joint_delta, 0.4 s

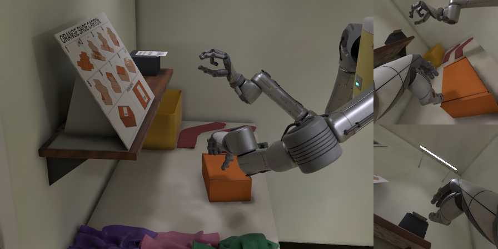R joints 3 10 23 122 125 -18 -103, 621 -354 422, 99 6 11, -11 2 99, 24, tips 15 30 134, 26 70 135, 7 71 136, -11 43 71. L joints 60 44 -94 100 -13 -4 80, 560 -44 161, 13 -38 -91, -30 86 -40, 52, tips 13 -17 134, 25 -85 135, 6 -84 135, -11 -85 131. Torso joints 850. Base. Camera 673 1338 803, 0 -94 -35, -100 -1 1

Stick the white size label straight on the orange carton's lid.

R590626366459522757459499t500500500i500500501m500500500r499500500 L500501500502500499500501t500500500i500500500r500500500 B500500500
